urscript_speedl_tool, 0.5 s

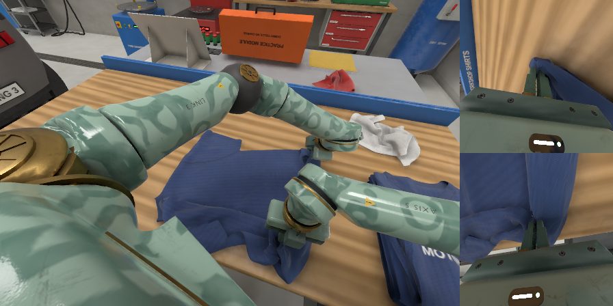R 131 461 137, -1 100 -2, 95 0 -30, 5. L 293 479 453, 8 80 59, -10 60 -80, 4. Base. Head 43 49. Camera 1332, 0 75 66, 100 0 0

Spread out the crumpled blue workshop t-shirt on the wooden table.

speedl(in_tool([-0.016, 0.044, -0.090, 0.00, 0.00, 0.00]), a=5) # right
rq_move(255) # right
speedl(in_tool([0.000, 0.000, 0.000, 0.00, 0.00, 0.00]), a=5) # left
rq_move(250) # left
set_base([0.000, 0.000, 0.000])
set_head([0.00, 0.00])
